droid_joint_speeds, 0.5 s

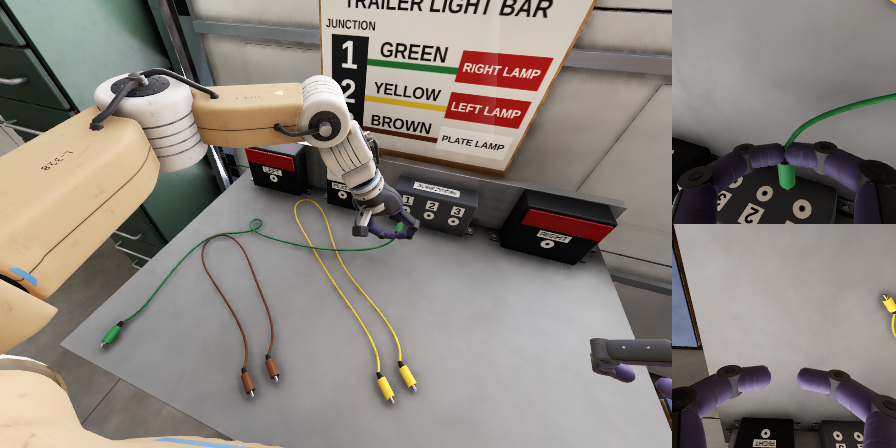R joints 131 37 -86 144 -83 31 109, 283 -223 180, 17 0 -99, 0 100 0, 20, tips 0 -18 130, 0 18 130. L joints 97 17 -95 79 -57 7 62, 501 41 59, 17 -45 -87, 9 89 -44, 0, tips 0 9 130, 0 -7 131. Torso joints 408. Base. Head 21 45. Camera 107 28 479, 66 25 -71, 36 -93 0

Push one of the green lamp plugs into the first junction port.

[0.00, 0.00, 0.00, 0.00, 0.00, 0.00, 0.00, 0.84, 0.000, 0.000, 0.000, 0.000, 0.000, 0.000, -0.08, -0.16, -0.06, -0.41, 0.10, 0.08, -0.12, 1.00, 0.000, 0.003, 0.003, 0.000, -0.004, 0.005, 0.000, 0.000, 0.000, 0.000, 0.00, 0.00]
